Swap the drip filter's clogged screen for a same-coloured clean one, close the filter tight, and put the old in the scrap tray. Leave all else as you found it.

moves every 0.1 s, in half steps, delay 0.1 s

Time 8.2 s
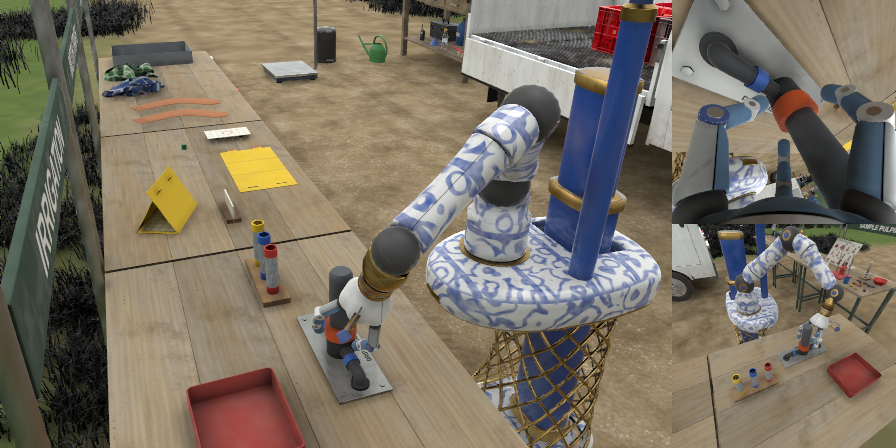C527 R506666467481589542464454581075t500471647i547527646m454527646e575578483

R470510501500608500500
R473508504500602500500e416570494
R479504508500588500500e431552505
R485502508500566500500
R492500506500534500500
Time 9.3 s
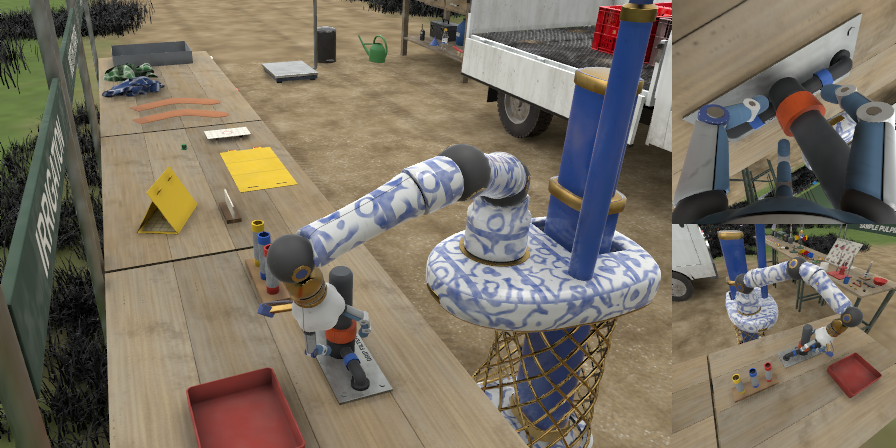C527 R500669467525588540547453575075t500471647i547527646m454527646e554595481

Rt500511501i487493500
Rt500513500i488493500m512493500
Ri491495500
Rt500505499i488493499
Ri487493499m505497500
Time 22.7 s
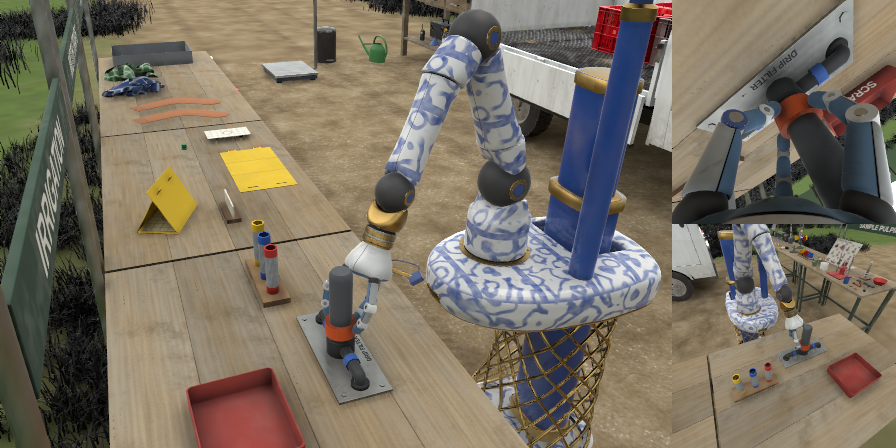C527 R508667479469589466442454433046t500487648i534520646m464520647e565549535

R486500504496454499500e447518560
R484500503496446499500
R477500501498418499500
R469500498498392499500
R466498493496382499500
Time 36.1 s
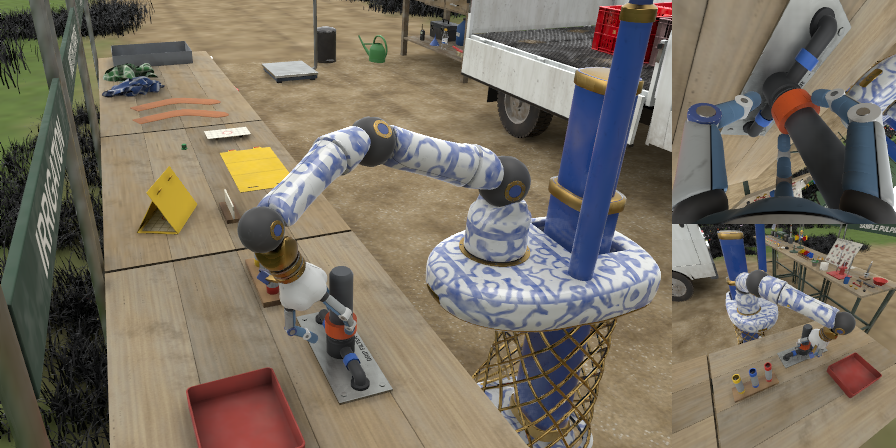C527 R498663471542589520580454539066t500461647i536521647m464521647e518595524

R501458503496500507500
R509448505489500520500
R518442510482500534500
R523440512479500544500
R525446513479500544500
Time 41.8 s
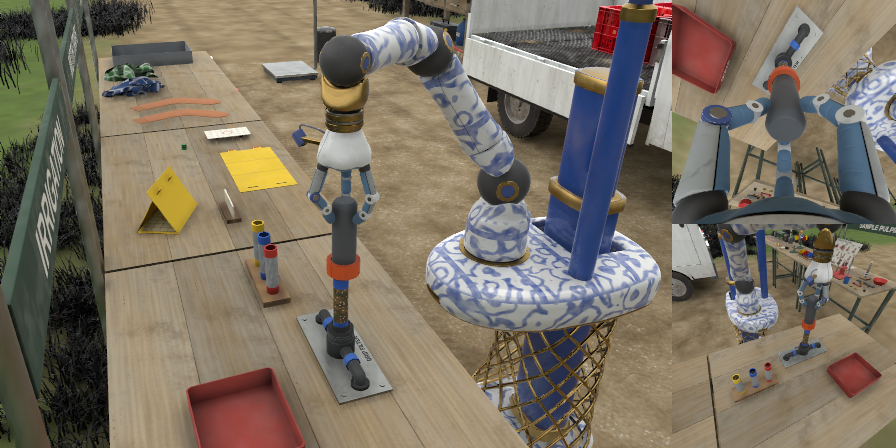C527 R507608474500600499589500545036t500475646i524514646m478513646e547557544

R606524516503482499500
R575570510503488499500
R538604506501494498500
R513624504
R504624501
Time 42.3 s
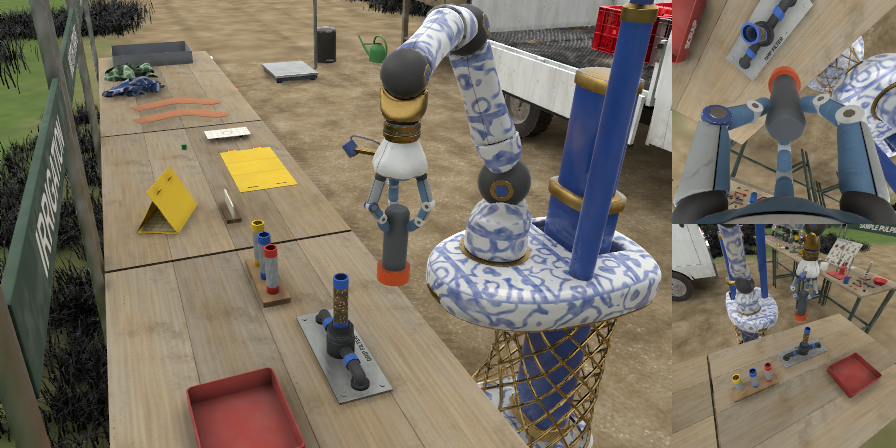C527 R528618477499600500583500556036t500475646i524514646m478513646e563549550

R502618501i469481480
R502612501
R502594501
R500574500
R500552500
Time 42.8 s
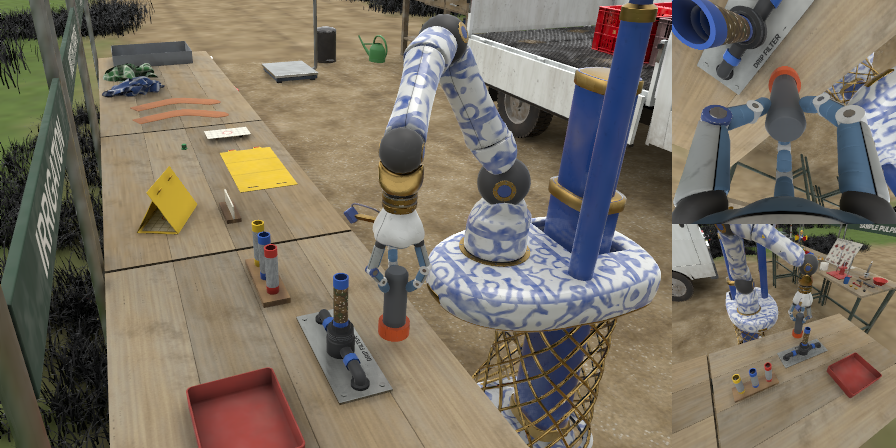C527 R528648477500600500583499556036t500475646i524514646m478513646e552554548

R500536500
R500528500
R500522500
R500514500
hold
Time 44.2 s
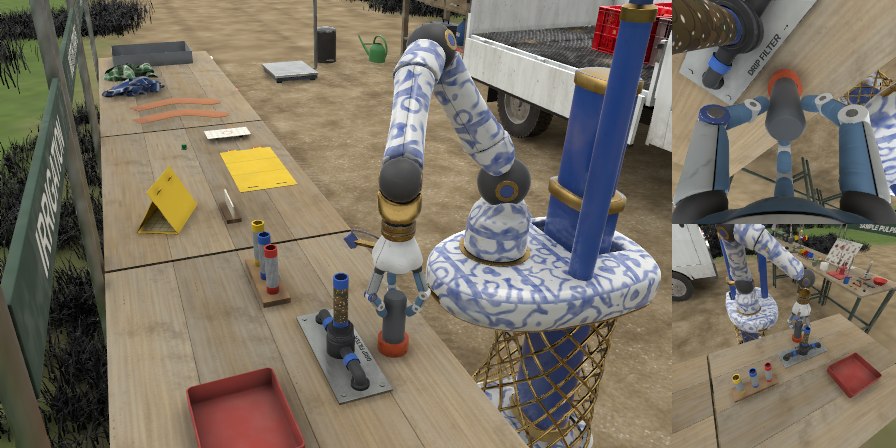C527 R528659477500600500583500556042t500472646i526516646m476515646e547557546

hold
Ri503501500
hold
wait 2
R499490502
R499472502
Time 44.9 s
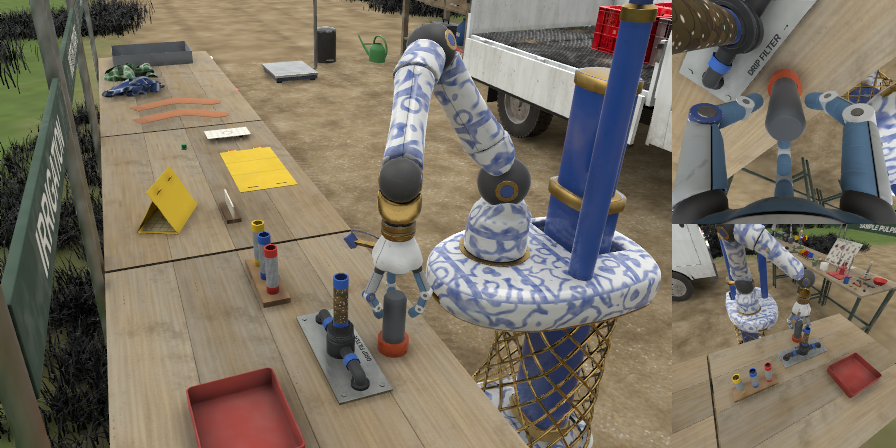C527 R528659477500600500583500556054t500465646i531518646m470518646e547557546

R500448500
R501424498
R500412500
R500412500
R498426499
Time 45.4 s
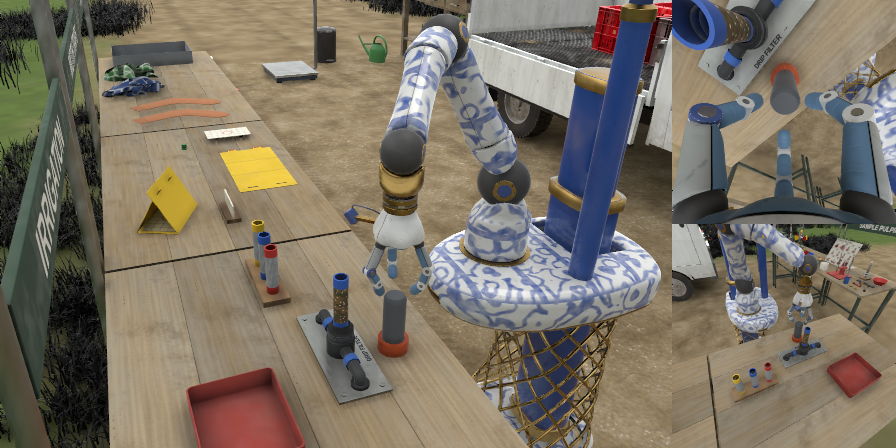C527 R528644477500600500583500556054t500465646i531518646m470518646e555552549

R498448499
R500470500
R500488500
hold
hold
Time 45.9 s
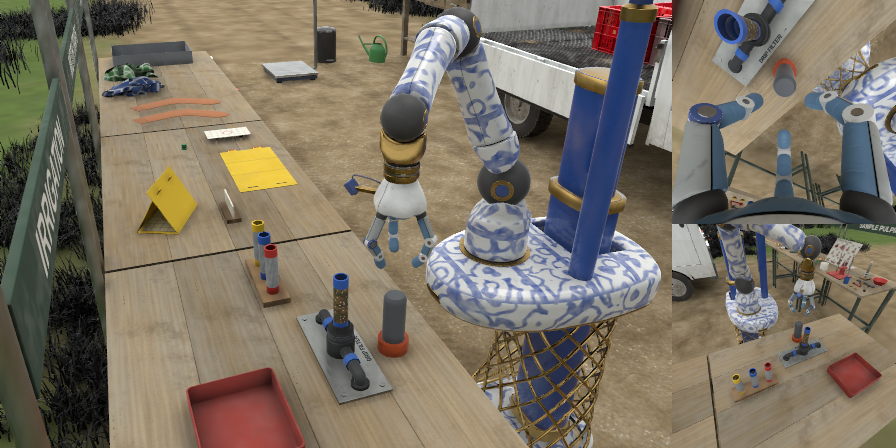C527 R528632477500600500583500556054t500465646i531518646m470518646e559550550

hold
B503503500
B512511500
B522522499
B529528499
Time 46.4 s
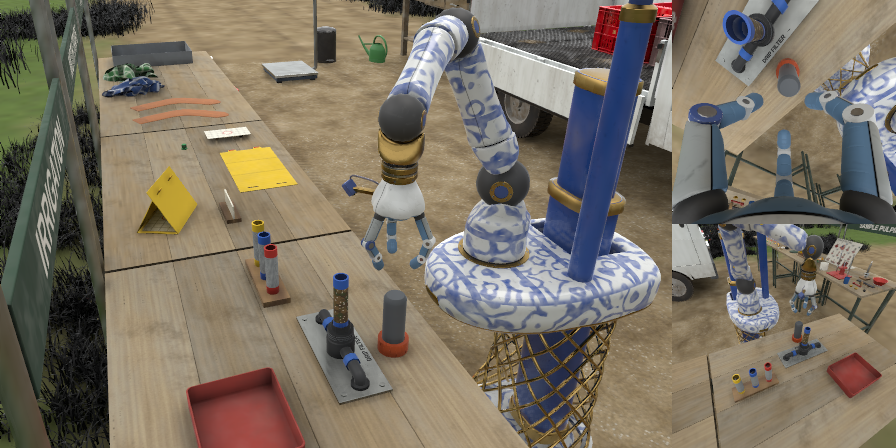C527 R526632474500600500583500556054t500465646i531518646m470518646e558550548

B528527499
B521520500
hold
hold
hold
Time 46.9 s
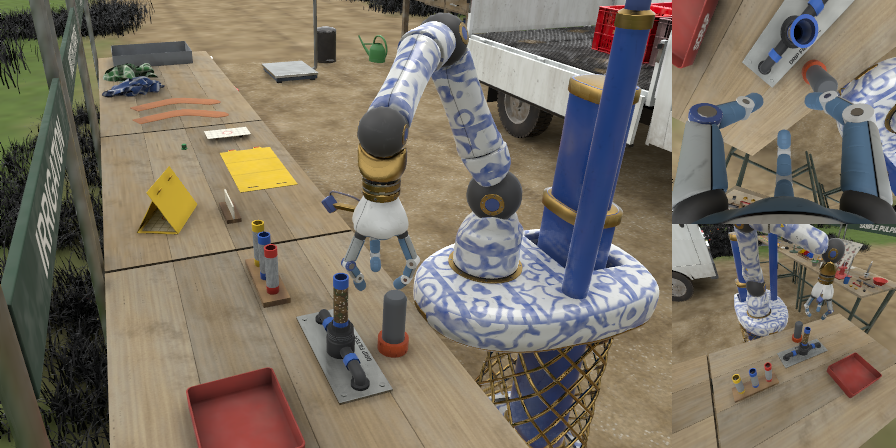C527 R519632461500600500583500556054t500465646i531518646m470518646e550550534

hold
hold
hold
hold
R497500501
R486500512500504500500
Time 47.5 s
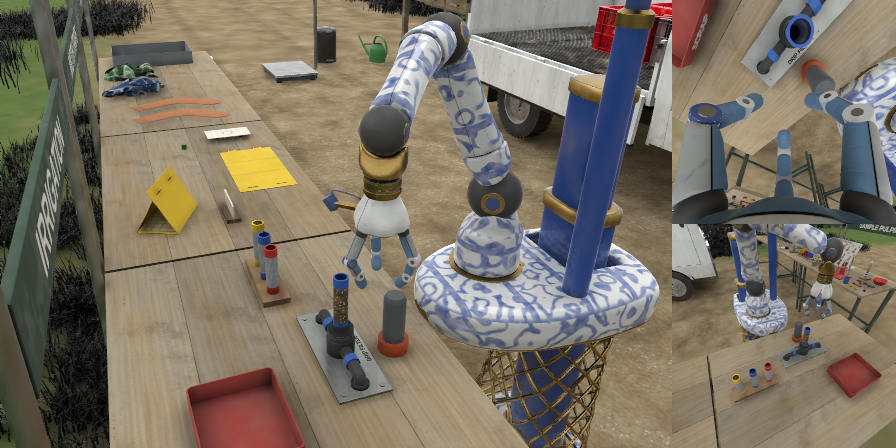C527 R519632461500600500583500556054t500465646i531518646m470518646e551550534

R469500524500508500500
R453500535500512500500
R444500543500514500500
R443504545500514500500
R450506538500512500500
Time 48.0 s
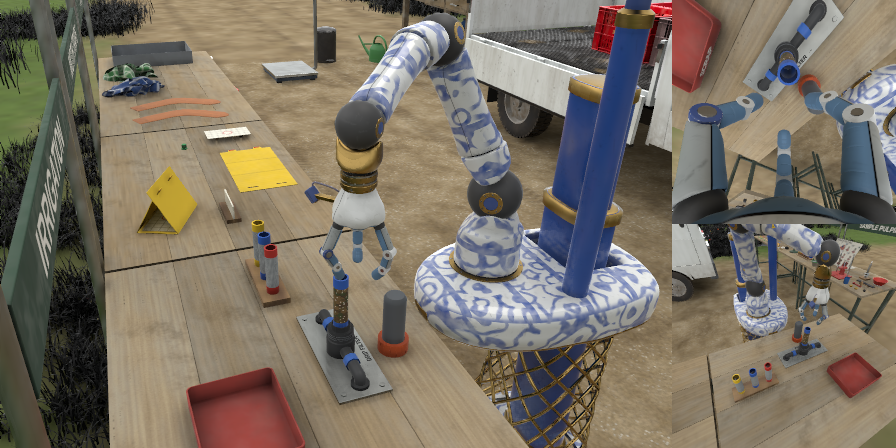C527 R509632469500600500588500548054t500465646i531518646m470518646e549551537

R469514524500508500500
R486518510
R497512503
hold
hold
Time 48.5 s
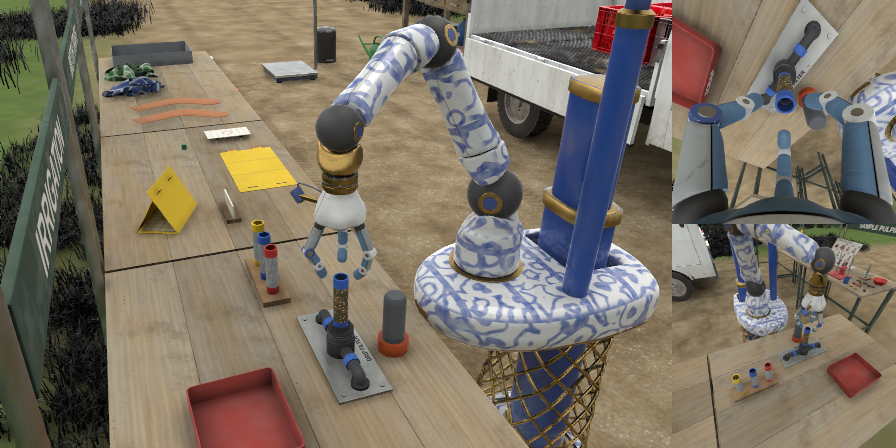C527 R503635474501600500590500544054t500465646i531517646m470518646e546552539

hold
R499520502t500502500i498499500m502499500
R501540504t500504500i496498500m504498500
R501544503
R501532503t500504500i496498500m504498500
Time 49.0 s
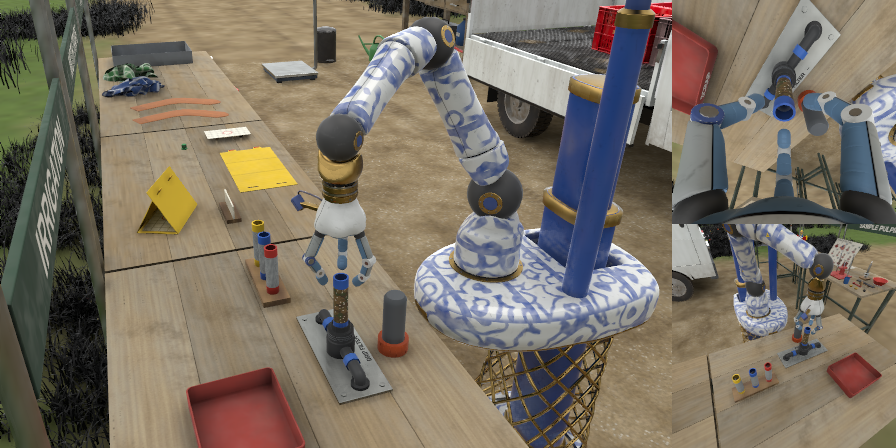C527 R503641474501600500590500544048t500468646i528516646m473516646e544554540

R501518503t500504500i496498500m504498500
Rt500504500i496498500m504498500
Rt500504500i496498500m504498500
Rt500504500i496498500m503498500
Rt500504500i496498500m503498500
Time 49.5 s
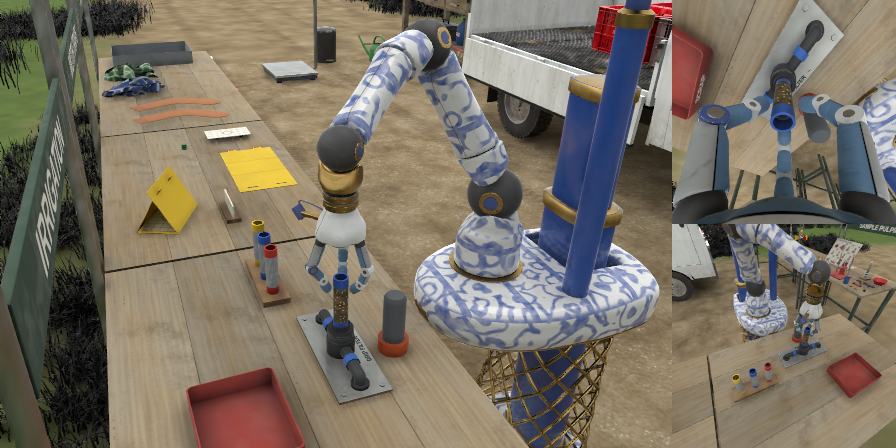C527 R503644474500600500590500544037t500473646i523513646m477514646e544554540

Rt500504500i496498500m503498500
Rt500504500i496498500m503498500
Rt500504500i496498500m504498500
Rt500504500i496498500m504498500
Rt500504500i496498500m504498500
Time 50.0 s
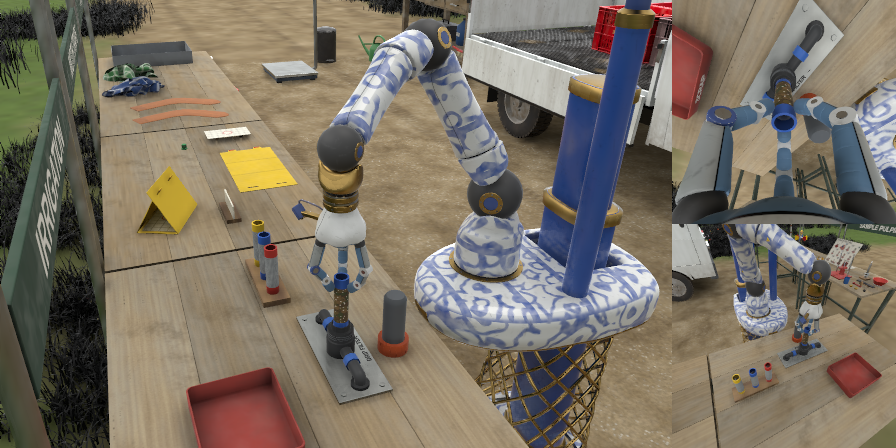C527 R503644474500600500590500544026t500479646i518511646m481511646e544554540

Rt500502500i497498499m503498499
R500496500t500507497i490494495m510494495
R500484500t500513493i483490490m517490490
R497470497t500514492i482489489m518489489
R485464480t500513493
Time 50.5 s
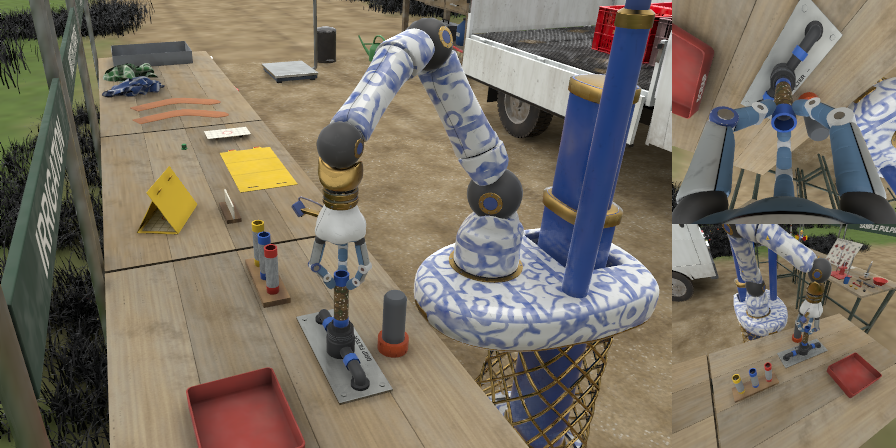C527 R503642474500600500590500544022t500481646i516510646m483510646e544554540

R471466461502498501500
R451486438502496501500t500513494
R436508420500494500500m518491490
R429522409500494500500
R427524407499494502500
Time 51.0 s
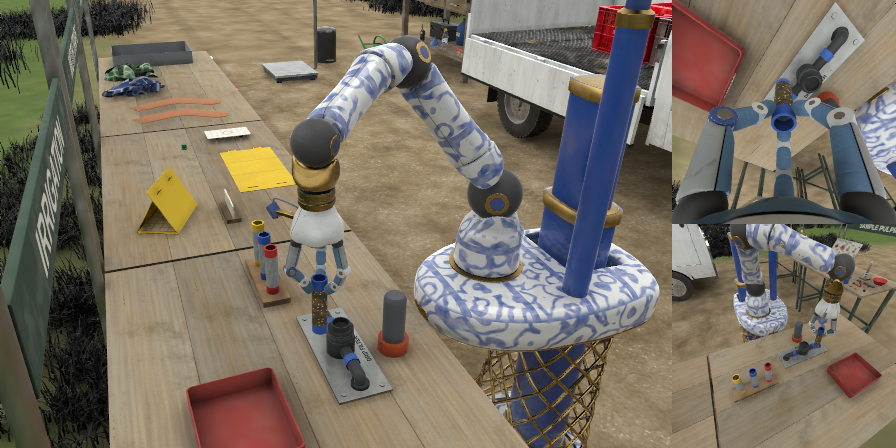C527 R492638460501600500588499547022t500481645i516510646m483510646e533560532

R431522408499494502500
R434522413499494502500
R441520424499496504500
R451516438499496504500
R466510455
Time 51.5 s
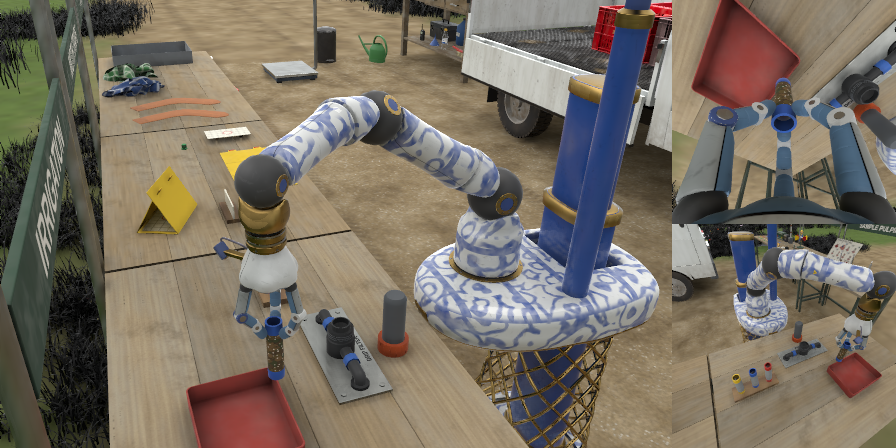C527 R475643438501600501586499551022t500481645i516509646m483510646e519580508

R476506471497498501500
R488502486
hold
hold
R500500500499500502500
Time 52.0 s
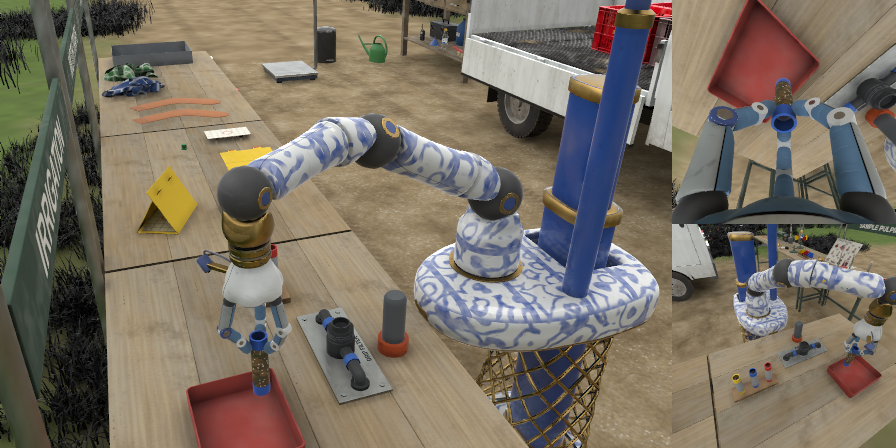C527 R471644433501600500586499552022t500481645i516509646m483510646e518587499

R500500500
hold
hold
hold
R500524500
R500548500
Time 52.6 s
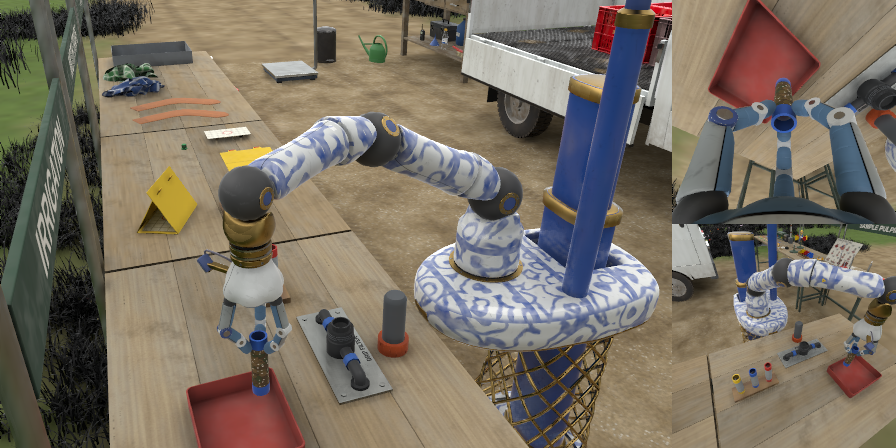C527 R471645433500600500586500552022t500481645i516509646m483510646e518587500

R499556502
R501548503
R501538503
R500526500
R500512500
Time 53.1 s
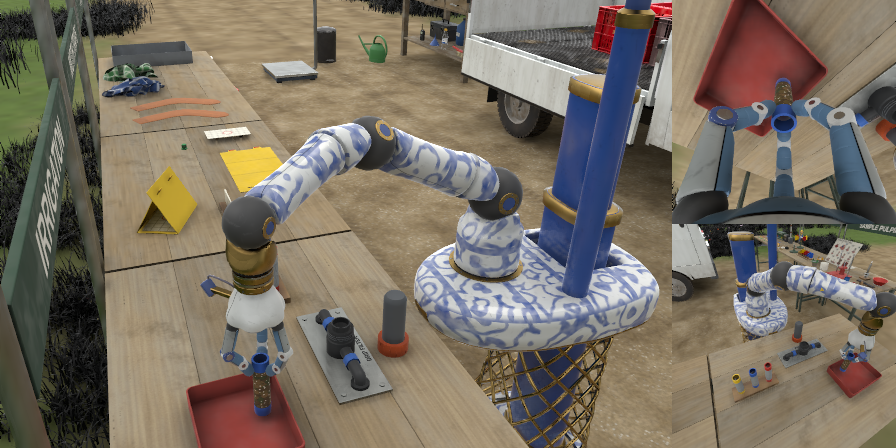C527 R471656433500600500586500552022t500481645i516509646m483510646e516589501

R500504500
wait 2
Rt500507497i492495496m509495496
Rt500501500i499500500m501500500
Rt500499500i501500500m499500500
Rt500498500i501501500m499501500
Rt500498500i502501500m499501500
Rt500498500i502501500m498501500
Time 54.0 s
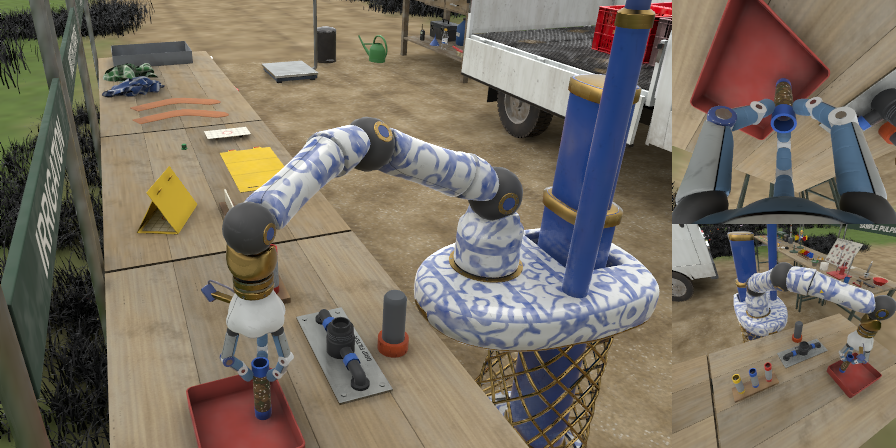C527 R471658433500600500586500552025t500479646i517510646m482510646e515590502

Rt500491500i509505500m492504500
Rt500489500i510506500m490506500
Ri509505500
Rt500495501
hold
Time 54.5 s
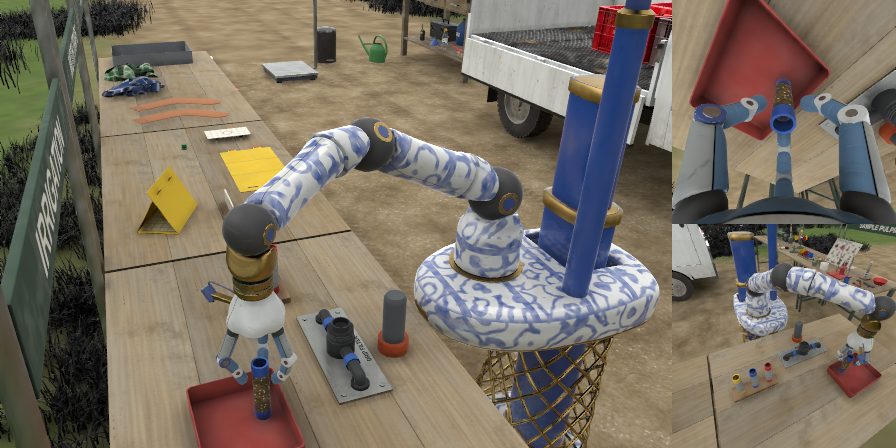C527 R471658433500600500586500552046t500468646i527516646m473516646e515590502

hold
Ri501500501
hold
R500490500
R500474500
R501450503
R499430508
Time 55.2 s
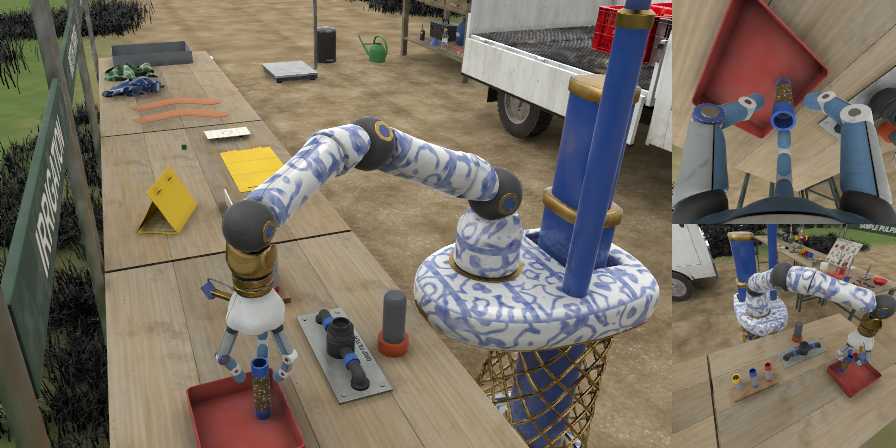C527 R471656433500600500586500552051t500466647i530517647m471517646e516589501

R496434537500510500500
R491458579500528500500e500456570
R489480612501542498500
R487494624501546498500
R489498625503546499500
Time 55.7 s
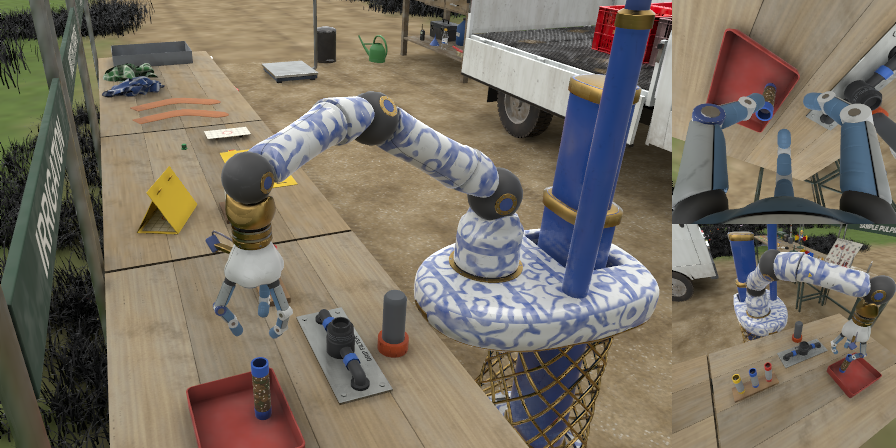C527 R470643448500600499593501536051t500466647i530517647m471517646e518579514

R489500625503544499500
R489500625501544498500
R489500625500544500500
R488498627500544500500
R489498625501544498500
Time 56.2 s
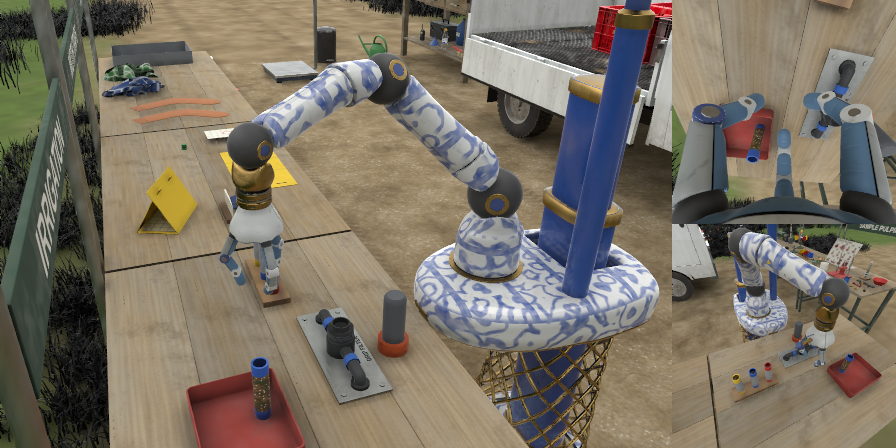C527 R467643480500600500600500496051t500466647i530517647m471517646e525567535

R489500625501544498500
R488500620503544499500e528484549
R489498623503544499500
R487500622502544501500
R489502610500540500500
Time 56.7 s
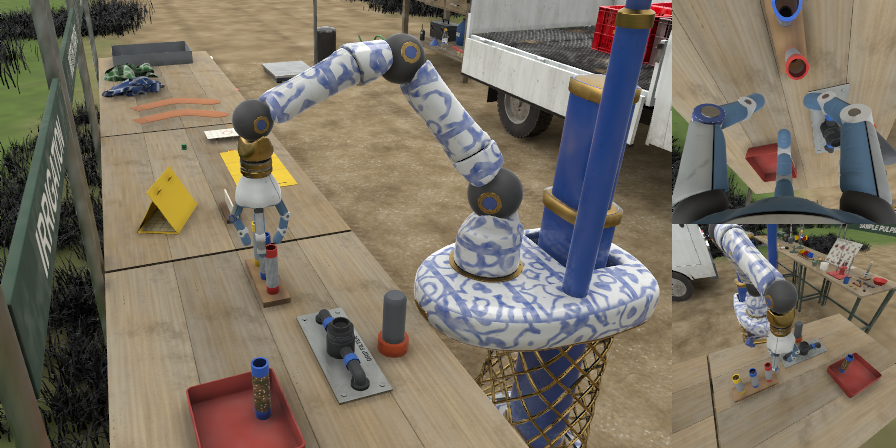C527 R464643512500600500591500458051t500466647i530517647m471517646e534562549

R491502592500534500500
R493510565503524499500
R497518535503512499500
R498518514
R499510504
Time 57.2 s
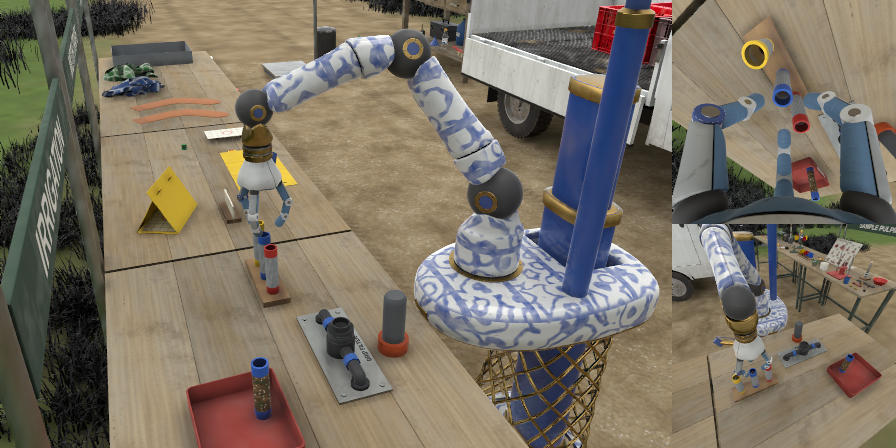C527 R462645533500600500576500435051t500466647i530517647m471517646e537561555

hold
hold
hold
R503520505t500506500i495497500m503498501
R504540508
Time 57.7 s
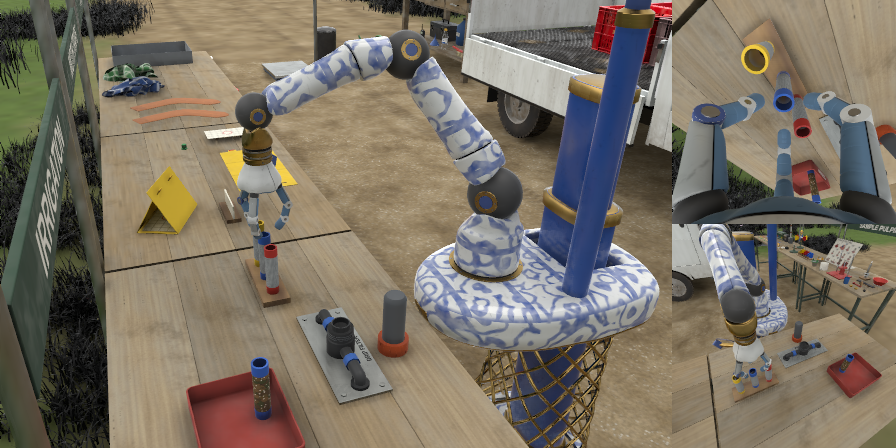C527 R462647534500600500576500436051t500466647i530517647m471517646e536562556

R504542508t500506500i495497500m503498501
R503532503t500506500i495497500m505497500
R502518501t500506500i495497500m505497500
Rt500506500i495497500m505497500
Rt500506500i495497500m505497500
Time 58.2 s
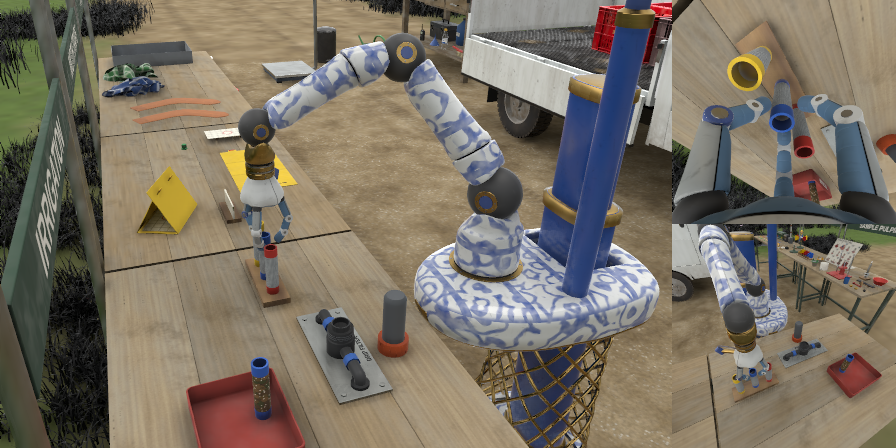C527 R462655535501600500577500436036t500476647i523513647m476514647e535563557

Rt500506500i495497500m505497500
Rt500506500i495497500m505497500
Rt500501499i494497499m501499499
Rt500504498i496498498m505496498
Rt500510495i489494494m513492493
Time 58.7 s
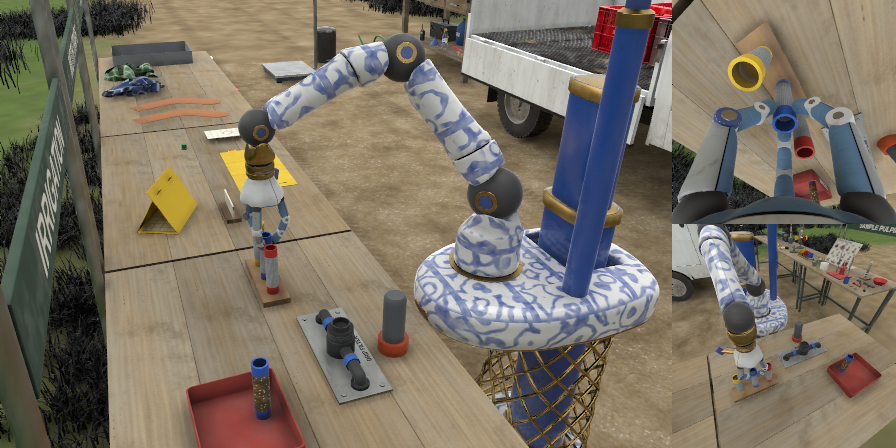C527 R462655535500600500577500436025t500482648i517509648m480512648e535563557

Rt500514494i486492492m517490492
R500496500
R500482500t500512495i487493493
R504464501t500511495
R515444505
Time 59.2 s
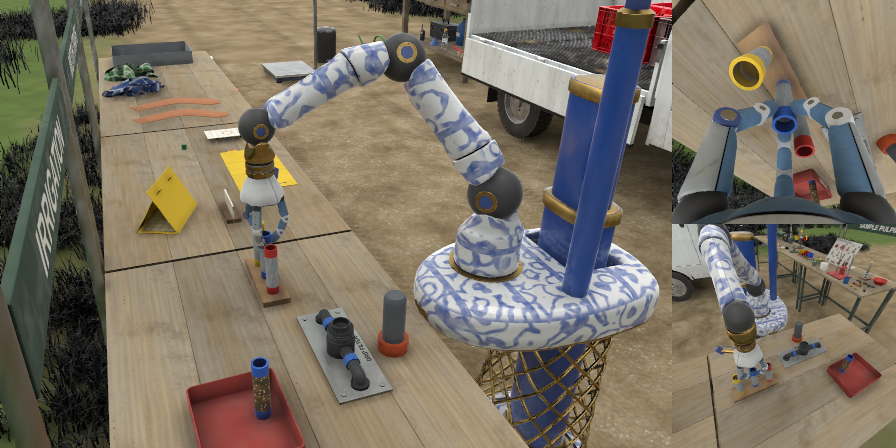C527 R462654535500600500576500436022t500483647i516509646m481512647e535563557

R531430508500498500500
R559436498500490500500
R579454477498478499500t500513494i485492492m517489491
R577472439498462499500t500514493i483491490m519488489
R563486405501448498500t500516492i481490489m521487488e537478470
